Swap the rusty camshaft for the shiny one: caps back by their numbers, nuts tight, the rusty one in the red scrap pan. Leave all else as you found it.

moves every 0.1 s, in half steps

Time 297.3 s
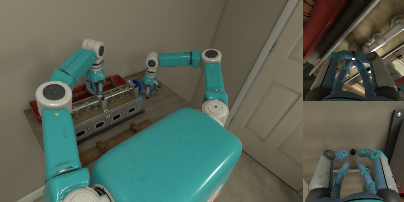C540 R517675472500600500401500514029t500479623i521500623m500521623r479500623e586603456 L455644426500600500582500557007t500510622i511500622m500490622r490500622e442600355

R500506500 L503498500500602500500t500479485i470500477m500530476r531500476
L503498500500594500500t500481487i473500480m500528479r528500479
L503498500500584500500t500484490i477501485m500524484r524501484
L503498500501568502500t500482488i474500481m500527481r527500481
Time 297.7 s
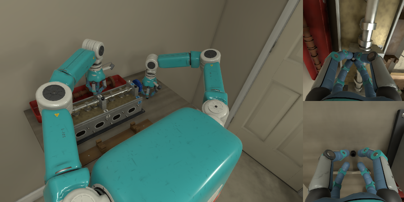C540 R517676472500600500401500514029t500479623i521500623m500521623r479500623e585603456 L455644426500600499600500491007t500510622i511500622m500490622r490500622e442601356

L503498500501554502500t500479486i471500478m500529477r530500477
L503498500500548500500t500479485i470500476m500531476r531500476
L503498500500546500500
L503498500500546500500
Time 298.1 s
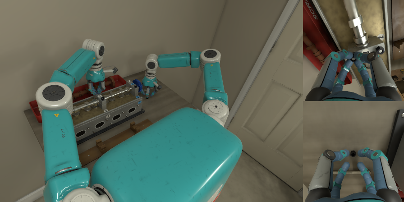C540 R517676472500600500401500514029t500479623i521500623m500521623r479500623e585603456 L455644426500600500589500455007t500510622i511500622m500490622r490500622e442601356

L503498500500546500500m500530476
L503498500500546500500
L502498499500546500500
L502498499500546500500
